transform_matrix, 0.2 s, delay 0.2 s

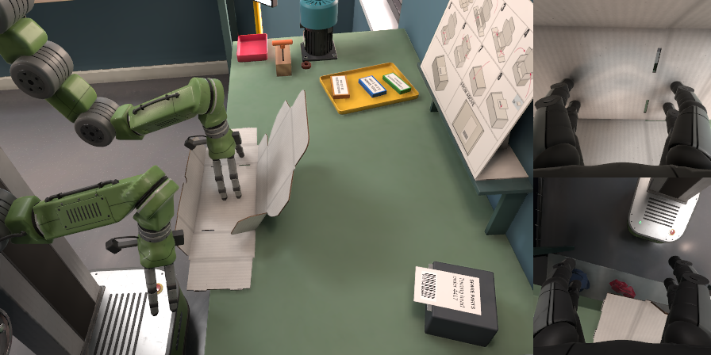R 368 -193 856, -19 -7 -98, -30 96 -1, 126, tips 19 -74 147, 18 74 146, -18 74 147, -18 -74 147. L 506 124 836, 12 0 -99, 2 100 0, 126, tips 18 76 145, 18 -76 146, -18 -74 147, -18 74 147. Base. Camera 653 -668 1633, -5 69 -72, 100 -1 -8
right matrix: -0.936 -0.295 -0.191 0.368 -0.287 0.955 -0.070 -0.193 0.203 -0.011 -0.979 0.856; gripper: 0.126; thumb: 0.019 -0.074 0.147; index: 0.018 0.074 0.146; middle: -0.018 0.074 0.147; ring: -0.018 -0.074 0.147
left matrix: -0.993 0.019 0.116 0.506 0.019 1.000 -0.002 0.124 -0.116 0.000 -0.993 0.836; gripper: 0.126; thumb: 0.018 0.076 0.145; index: 0.018 -0.076 0.146; middle: -0.018 -0.074 0.147; ring: -0.018 0.074 0.147
base: 0.000 0.000 0.000

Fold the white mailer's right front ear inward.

right matrix: -0.976 -0.199 -0.086 0.401 -0.193 0.979 -0.072 -0.166 0.099 -0.054 -0.994 0.855; thumb: 0.019 -0.073 0.147
left matrix: -0.993 0.021 0.118 0.504 0.021 1.000 -0.004 0.123 -0.118 -0.002 -0.993 0.822; gripper: 0.121; thumb: 0.018 0.061 0.151; index: 0.018 -0.067 0.149; middle: -0.018 -0.073 0.147; ring: -0.018 0.073 0.147
